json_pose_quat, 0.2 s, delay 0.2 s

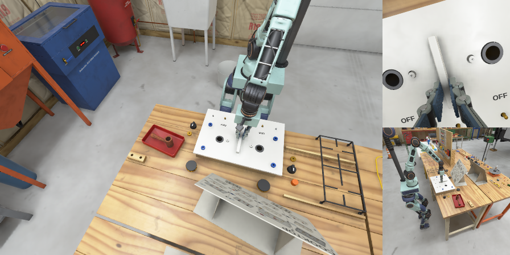R 435 -3 949, -1 -1 -100, -1 -100 1, 13. Base. Camera 940 -48 1717, -52 -22 -82, -29 95 -6
{"arm": {"position": [0.435, -0.003, 0.949], "rotation": [0.005, 1.000, -0.005, -0.002], "gripper": 0.013}, "base": [0.000, 0.000, 0.000]}

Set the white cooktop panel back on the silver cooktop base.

{"arm": {"position": [0.435, -0.004, 0.943], "gripper": 0.000}}
